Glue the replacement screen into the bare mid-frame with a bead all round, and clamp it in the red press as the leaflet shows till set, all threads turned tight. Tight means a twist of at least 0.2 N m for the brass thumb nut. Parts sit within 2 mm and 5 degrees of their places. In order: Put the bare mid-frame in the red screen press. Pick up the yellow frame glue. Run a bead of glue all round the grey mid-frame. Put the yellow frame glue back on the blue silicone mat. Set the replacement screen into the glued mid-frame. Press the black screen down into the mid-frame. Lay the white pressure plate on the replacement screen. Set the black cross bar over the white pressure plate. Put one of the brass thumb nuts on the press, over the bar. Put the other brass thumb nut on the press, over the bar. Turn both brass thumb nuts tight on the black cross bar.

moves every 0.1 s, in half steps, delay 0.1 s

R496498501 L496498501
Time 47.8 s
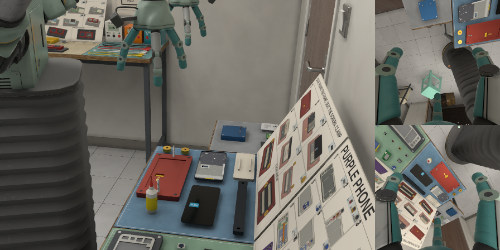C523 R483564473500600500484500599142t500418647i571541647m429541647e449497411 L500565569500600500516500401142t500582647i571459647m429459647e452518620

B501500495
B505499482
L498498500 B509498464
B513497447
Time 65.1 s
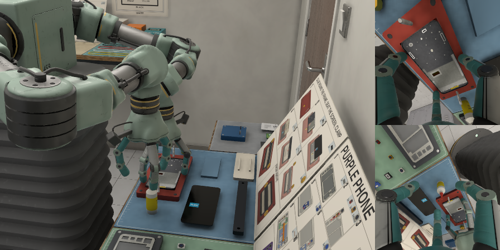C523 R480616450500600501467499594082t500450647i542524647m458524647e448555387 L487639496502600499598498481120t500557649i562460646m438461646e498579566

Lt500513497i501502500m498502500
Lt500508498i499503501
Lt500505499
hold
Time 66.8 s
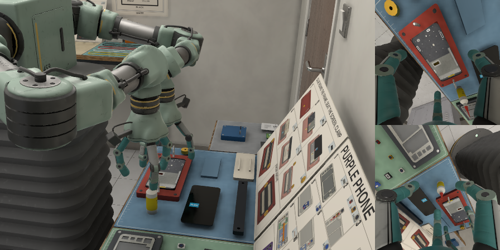C523 R480616450500600501467499594082t500450647i542524647m458524647e448555387 L487627496500600500598500481133t500574647i564463647m435463647e501571565

R500496516 L502490508488500502500t500497500i497502500m503501500
R502496531 L507482517473500506500t500489500i490506500m510505500
R505498541 L514468529447500512500
R503498542 L522458543426500515500t500492499i491506499m509505499
R502498531 L527448551409500517500t500495500i491506500m509506500
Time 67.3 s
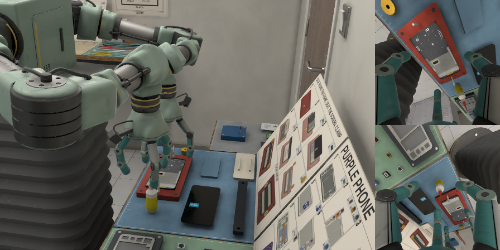C523 R480616453500600501467499594082t500450647i542524647m458524647e450555389 L488625497498600490598500481115t500565647i556467647m443467647e500573572

L530442557400498518500t500496500i490506500m510506500
L530440557398498519500t500495500i489506500m510506500
L530440557395498518500t500493500i490506500m510506500
L531440556393498519500t500492500i490506500m510506500
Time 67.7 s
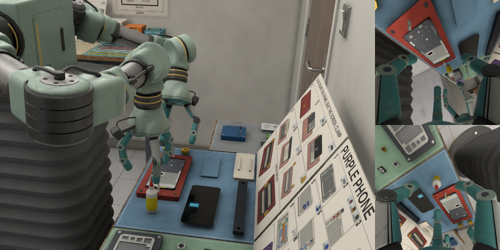C523 R481616456500600500467500594082t500450647i542524647m458524647e453556392 L491618503488583446598501480094t500559647i545474647m454473647e487587601

L535442554393498519500t500491500i489506500m510506500
L536444551393496519500t500492500i489506500m511506500e379596546
L535446549398496519500t500490500i495502500m509505500e393598510
L530454541412496515500t500488500i495502500m505503500
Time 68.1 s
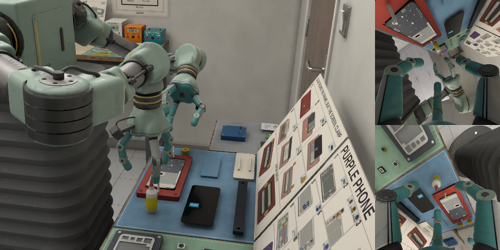C523 R480616456500600501467500594082t500450647i542524647m458524647e453556392 L496608510481544412598501480068t500549647i533481647m466480647e468600618

L522464531431496512500t500488500m503502500
L514476520454498508500t500498499i496503499m504502499
Lt500496499i492505498m508505498
Li498501499m502501499
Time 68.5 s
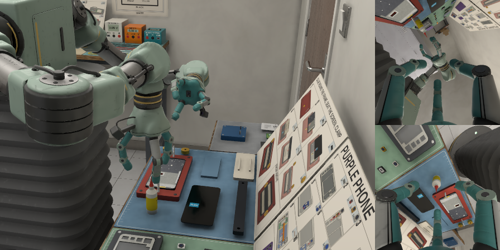C523 R481616456500600501467500594082t500450647i542524647m458524647e453556392 L500601515481505402598500481052t500536647i528483647m472484647e457611617

Lt500492499i495503499m505503499
Lt500497500i504498501m496497501
hold
hold
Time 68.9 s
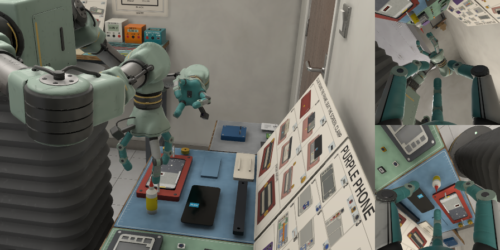C523 R481616456500600500467500594082t500450647i542524647m458524647e453556392 L500600516481500402598500481041t500531646i524486645m476486646e456613616

hold
Lm499500500
L495498496
hold
hold
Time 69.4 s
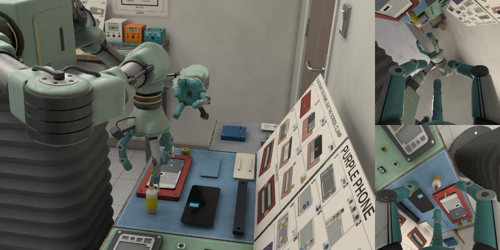C523 R481616456500600500467500594082t500450647i542524647m458524647e453556392 L500601516481500402598500481048t500532646i528484646m472484646e456613616

hold
L497498499
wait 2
R500516500
R502538499498500501500
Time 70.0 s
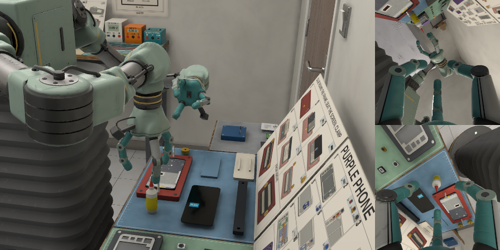C523 R481616456500600500467500594082t500450647i542524647m458524647e453556392 L500601515481500402598500481048t500532646i528484646m472484646e456613615

R503566498
R503584498
R502584499
R500570500
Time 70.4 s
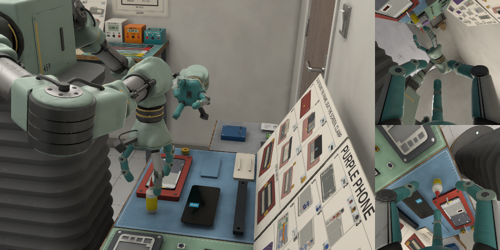C523 R481625456499600500467500594082t500450647i542524647m458524647e453560392 L500601515481500402598500481048t500532646i528484646m472484646e456613615

R497546499
R496524500
hold
hold
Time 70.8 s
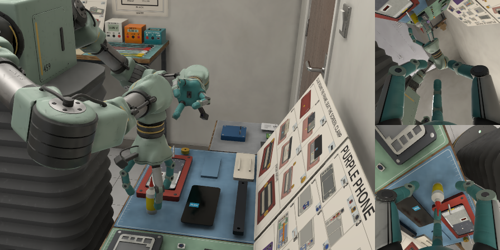C523 R481633456500600500467500594082t500450647i542524647m458524647e452566393 L500601515481500402598500481048t500532646i528484646m472484646e456613615

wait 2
Rt500508500i493496500m507496500
Rt500512500i490494500m510494500
Rt500512500i490494500m510494500
Rt500512500i489494500m511494500
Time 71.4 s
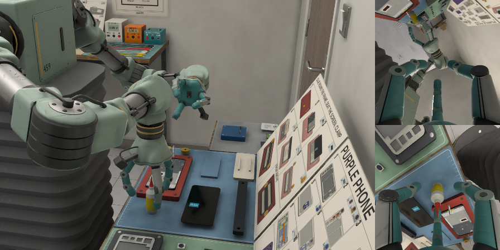C523 R481633456500600500467500594070t500457647i537521647m463521647e452566393 L500601515481500402598500481048t500532646i528484646m472484646e456613615

Rt500513500i489494500m511494500
Rt500513500i489494500m511494500
Rt500513500i489494500m511494500
Rt500513500i489493500m511493500
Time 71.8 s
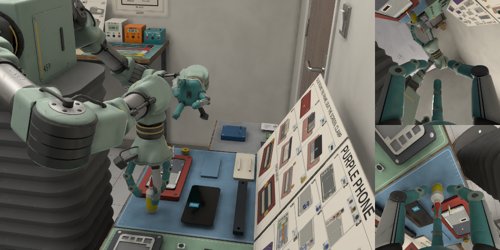C523 R481633456500600500467500594040t500473647i525514647m475514647e452566393 L500601515481500402598500481048t500532646i528484646m472484646e456613615

Rt500503499i497498499m503498499
Rt500505498i493496497m507496497
hold
Rt500506498
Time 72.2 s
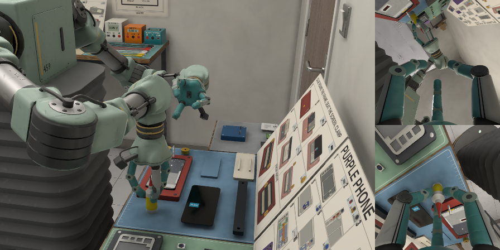C523 R481633456500600500467500594023t500482647i518510647m482510647e452566393 L500601515481500402598500481048t500532646i528484646m472484646e456613615

hold
hold
R498490501
R498478501503500498500
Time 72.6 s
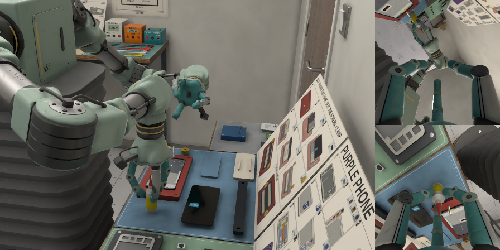C523 R481633456500600500467500594022t500483646i517510647m483510647e452566393 L500601515481500402598500481048t500532646i528484646m472484646e456613615

R500450504508500498500
R502426508516500496500
R507406517527500494500e478464473
R509400525540500493500
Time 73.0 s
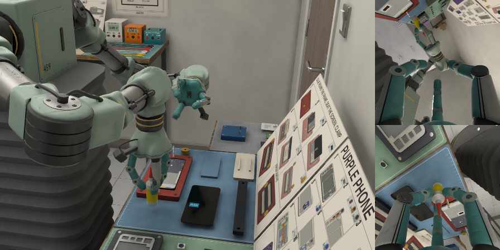C523 R482627457501600504467496594022t500483646i517510647m483510647e451564392 L500601515481500402598500481048t500532646i528484646m472484646e456613615

R514412538559500490500
R519430549575500487500
R524448558588500485500
R526458561595500481500
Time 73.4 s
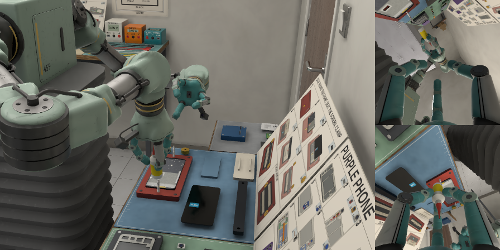C523 R484614464506595532466472590022t500483646i517510647m483510647e445563386 L500601515481500402598500481048t500532646i528484646m472484646e456613615

R526462563598500482500
R527466565599500481500
R528468567601502480500
R529470568601502480500
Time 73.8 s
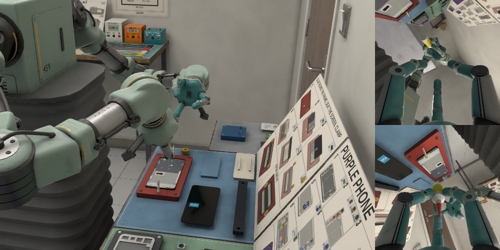C523 R488608475512568573461436566022t500483646i517510647m483510647e433576382 L500601515481500402598500481048t500532646i528484646m472484646e456613615

R531470567599504481500
R530472566596504483500
R526478554582504486500
R519484542563504490500
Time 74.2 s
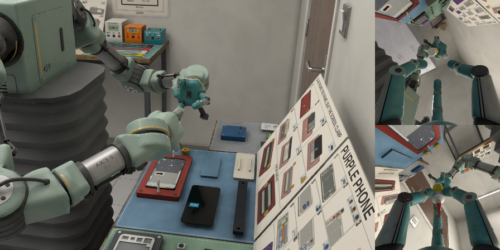C523 R493603485517523596454416529022t500483646i517510647m483510647e426595388 L500601515481500402598500481048t500532646i528484646m472484646e456613615

R510490526539502492500
R503494514522502494500
hold
hold
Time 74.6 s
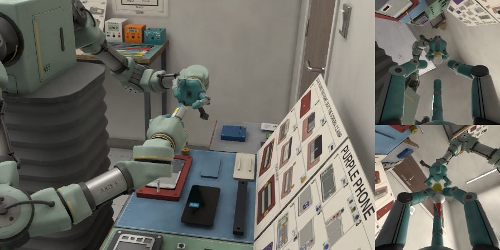C523 R495601489519501598451414510022t500483646i517510647m483510647e424608396 L500601515481500402598500481048t500532646i528484646m472484646e456613615

hold
hold
L497498490
L494498478
L491498459
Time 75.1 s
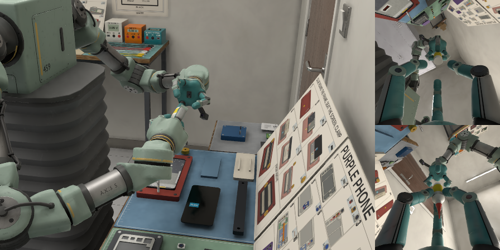C523 R495601490519500598451414509022t500483646i517510647m483510647e423609397 L500601515481500402598500481048t500532646i528484646m472484646e456613615

L487496445
L486496434
L484496431
L485496437
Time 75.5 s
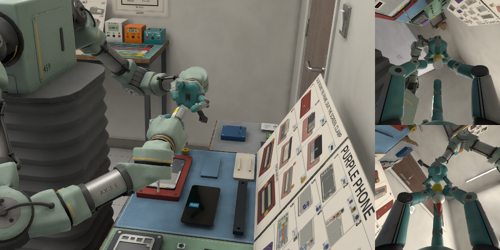C523 R495601490519500598451414509022t500483646i517510647m483510647e423609397 L499601508481500402598500481048t500532646i528484646m472484646e458615611

L488498450
L491498468
hold
hold
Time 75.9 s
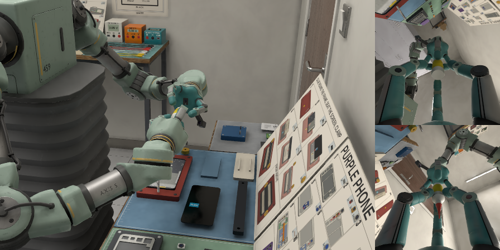C523 R495601490519500598451414509022t500483646i517510647m483510647e423609397 L497601500481500402598500481048t500532646i528484646m472484646e459617606

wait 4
L499496503
hold
hold
Lt500493500i493504500m507504500
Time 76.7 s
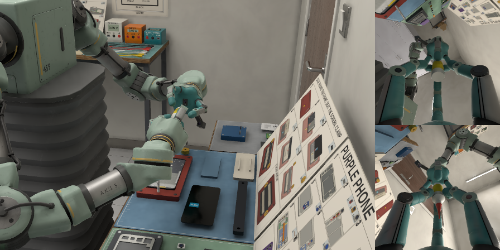C523 R495601490519500598451414509022t500483646i517510647m483510647e423609397 L497601499481500402598500481048t500532646i528484646m472484646e460617606

Lt500489500i490506500m510506500
L498498501t500489500i490506500m510506500
Lt500489500i490506500m510506500
Lt500499500i497502499m503502499
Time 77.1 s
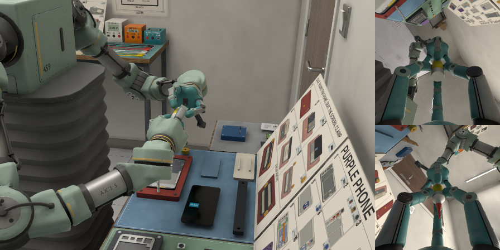C523 R495601490519500598451414509022t500483646i517510647m483510647e423609397 L497601499481500402598500481029t500522646i520489647m480489647e460617606

Lt500497498i495503497m505503497
R498496501
Lt500494498i494503498m506503498
Lt500495499
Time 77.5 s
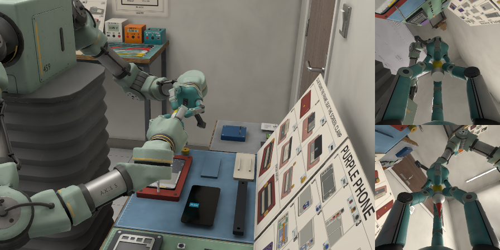C523 R495601490519500598451414509022t500483646i517510647m483510647e423609397 L497601499481500402598500481023t500519646i517491646m483491646e460617606

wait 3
Rt500502499i497498499m503498499
Rt500501500i499500500m501500500
Rt500498500i501501500m499501500
Rt500497500i502501500m497501500
Rt500496500i503502500m496502500
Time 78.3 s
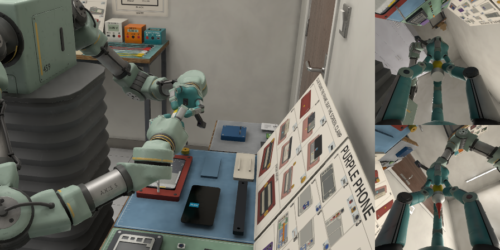C523 R495601490519500598451414509025t500481647i518511647m482511647e423609397 L497601499481500402598500481022t500519646i516491646m483490646e460617606

Rt500492500i507504500m493504500
Rt500487500i510506500m490506500
hold
hold
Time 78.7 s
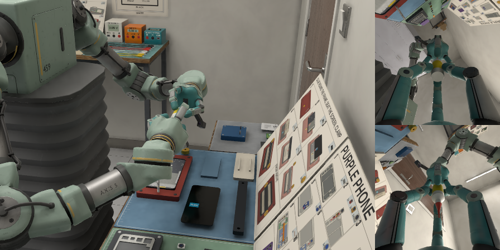C523 R495600490519500598451414509044t500470647i526515647m474515647e423609397 L497601499481500402598500481022t500519646i516491646m483490647e460617606

hold
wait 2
R496498493
R493498479 L498498504
R488498454 L501498513
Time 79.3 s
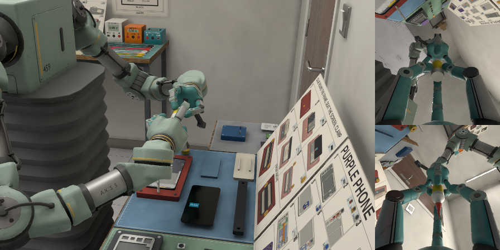C523 R495600490519500598450414509052t500466647i529517647m470517647e423609397 L497601499481500402598500481022t500519646i516491646m483490647e460617606

R483498425 L502498529
R478498395 L505498541511500499500
R475498370 L503498546525500495500
R471496351 L499500542546500492500
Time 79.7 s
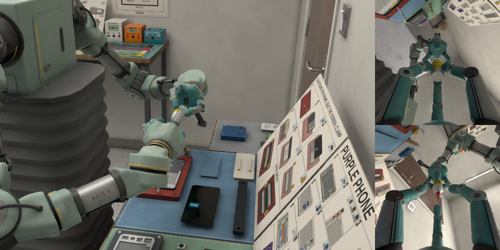C523 R493601481519500598451414510052t500466647i529517647m470517647e418607393 L498601502481500402598500481022t500519646i516491646m483490647e459616608

R468496341 L495502532568500487500
R469494352 L492502523585500484500
R473496380 L492504518596500483500
R482496419 L493506516599500481500
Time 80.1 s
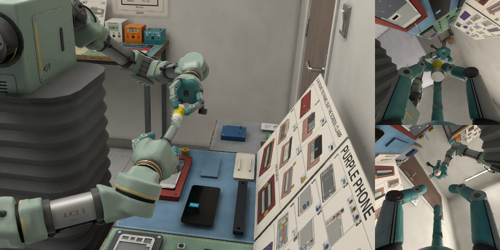C523 R489601458519500598451414510052t500466647i529517647m470517647e409600385 L497602507481529406598500481022t500519646i516491646m483490647e466603616

R488496454 L493508516604498480500
L492508514603498479500
L493506513603498479500
L493508511603498479500
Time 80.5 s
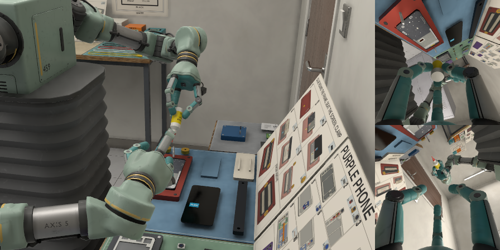C523 R487601448519500598450414509052t500466647i529517647m470517647e406596382 L496605510486573433598501480022t500519646i516491646m483490647e483583613

R498498501 L493510511601498480500
L493518511593498482500
L494530510576500484500
L495540507553500488500
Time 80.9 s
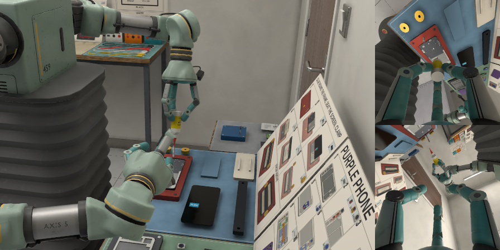C523 R487601448519500598451414509052t500466647i529517647m470517647e406596382 L495608512495597477598501481022t500519646i516491646m483490647e497564595

L497542506
L496536505
hold
hold
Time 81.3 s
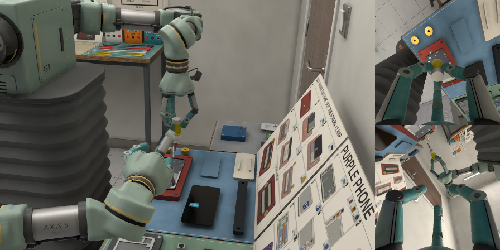C523 R487601448519500598450414509052t500466647i529517647m470517647e406596382 L495614514500600500598500482022t500519646i516490646m483490647e501558584

hold
Li495504498m505504498
hold
hold
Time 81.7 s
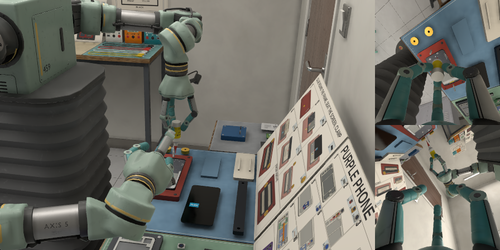C523 R487601448519500598450414509052t500466647i529517647m470517647e406596382 L495616514500600500598500481022t500519646i516491647m483490647e501559584

hold
hold
hold
R498496504 L498498505
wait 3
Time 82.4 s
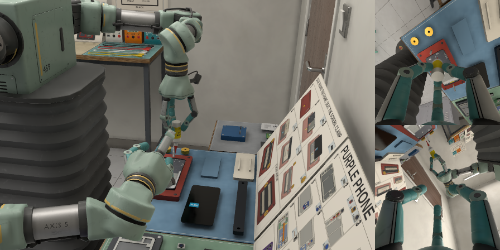C523 R487601448519500598450414509052t500466647i529517647m470517647e406596382 L495616514500600500598500481022t500519646i516491647m483491647e501559584

hold
L500508504
L501520506
L501526506
L500524504
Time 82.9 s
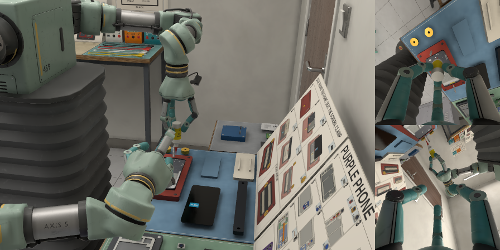C523 R487600448519500598450414509052t500466647i529517647m470517647e406596382 L495618514500600500598500481022t500519646i516491647m483491647e501560584

L499518503
L497512502
L478506506
L455502509
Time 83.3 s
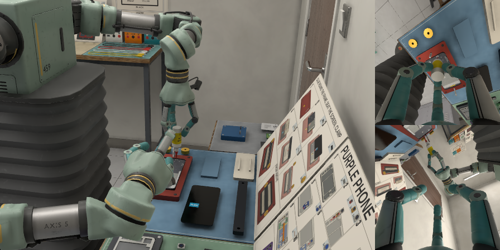C523 R487601448519500598450414509052t500466647i529517647m470517647e406596382 L496621514500600500598500482022t500519646i516491647m483491647e500562585

L442498512
L441498513
L455498509
L468498504
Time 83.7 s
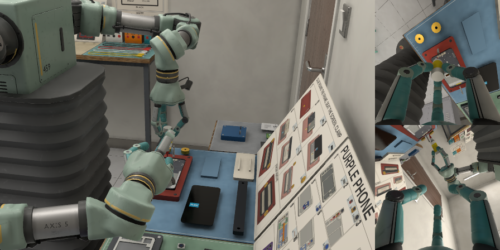C523 R487600448519500598450414509052t500466647i529517647m470517647e406596382 L488621516500600500598500481022t500519646i516491647m483491647e500564585

L481498499
L487498493
L489498485
L490498478
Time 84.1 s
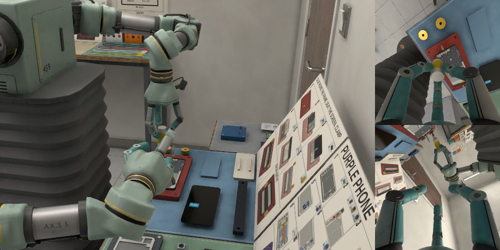C523 R487601448519500598451414509052t500466647i529517647m470517647e406596382 L485621515500600500598500481022t500519646i516491647m483491647e500564584

L490496471
L491496464e505508456
L490496458e505512451
L489498451e504510442
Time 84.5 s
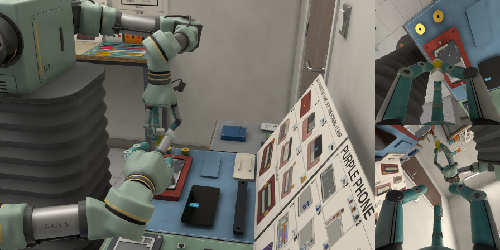C523 R487600448519500598450414509052t500466647i529517647m470517647e406596382 L484621511500600500598500481022t500519646i516491647m483491647e501565580

L488498447
L487498441
L486498439
L486498434
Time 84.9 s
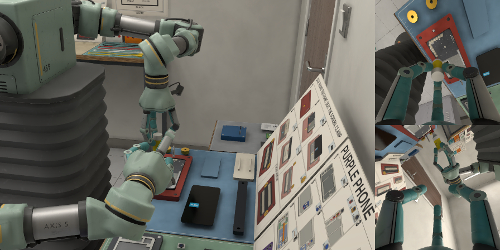C523 R487601448519500598450414509052t500466647i529517647m470517647e406596382 L482621503500600500598500482022t500519646i516491647m483491647e501566571

L486498434
L484496435
L486496439
L486496443
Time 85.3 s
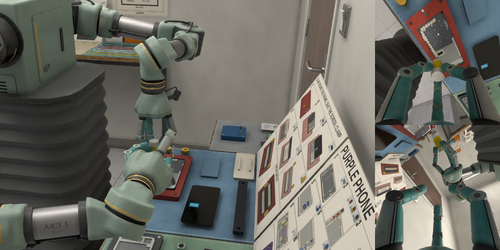C523 R487601448519500598450414509052t500466647i529517647m470517647e406596382 L480621493500600500598500481022t500519646i516491647m483491647e501566561

L488498450
L489498456
L491498459
L491498464
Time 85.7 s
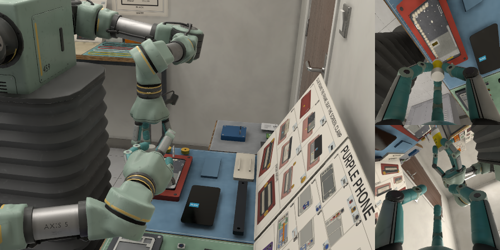C523 R487601448519500598450414509052t500466647i529517647m470517647e406596382 L479621485500600500598500481022t500519646i516491647m483491647e501566552

L493498472
L498498480
L502496487
L507496492
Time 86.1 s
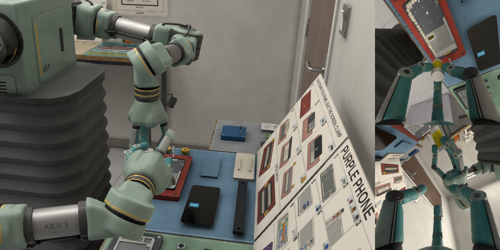C523 R487601448519500598450414509052t500466647i529517647m470517647e406596382 L478621480500600500598500481022t500519646i516491647m483491647e500566547

L519496494
L533498493
L549498493
L561498491
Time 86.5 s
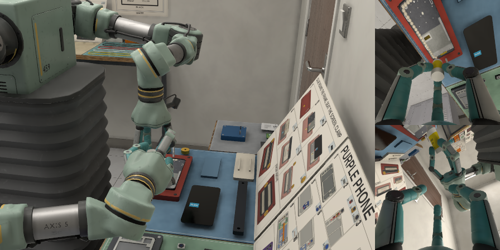C523 R487600448519500598450414509052t500466647i529517647m470517647e406596382 L481621479500600500598500481022t500519646i516491647m483491647e500565547

L562496492
L558496493
L542496497
L528498500
